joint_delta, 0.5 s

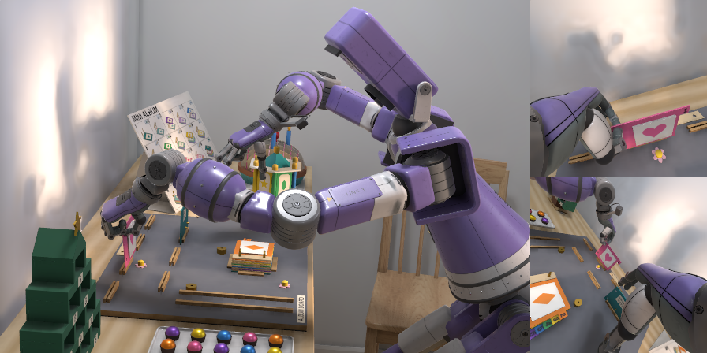R joints 139 47 -90 127 68 -70 57, 496 -65 193, 13 -2 -99, 88 46 10, 96, tips 15 -12 123, 24 106 124, 6 107 125, -10 40 66. L joints 106 30 -52 60 58 -69 36, 732 188 105, -2 -32 -95, -99 -14 6, 0, tips 18 -38 105, 19 -50 107, 6 -44 69, -10 -40 61. Torso joints 328. Base. Camera 365 1854 763, 4 -96 -28, -100 -5 6

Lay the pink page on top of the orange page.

R523342490449325501557500t500500500i500500501m500500500r500500500 L548494528489653260654500t502485490i503515489m500500496r500499496 B500500500
